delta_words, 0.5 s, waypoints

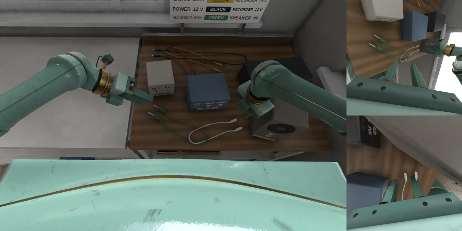R 264 539 262, 8 100 5, 48 0 -88, 34. L -90 444 257, 72 70 3, 69 -70 -20, 35. Base. Head 0 66. Camera 1409, 0 91 41, 100 0 0

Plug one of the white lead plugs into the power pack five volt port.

R right 5 down 56 near 1 tipaway 1 cw 5 L right 2 up 3 near 3 tipaway 0
